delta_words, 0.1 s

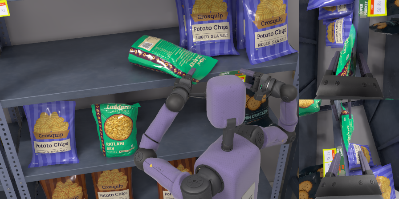R 312 885 1325, -86 -9 51, 7 -100 -5, 46. L 125 885 1342, 41 -1 91, -7 100 5, 46. Camera 2249, -2 59 80, 100 4 0

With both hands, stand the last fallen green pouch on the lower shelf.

R right 0 L right 0 tipaway 0 close 40
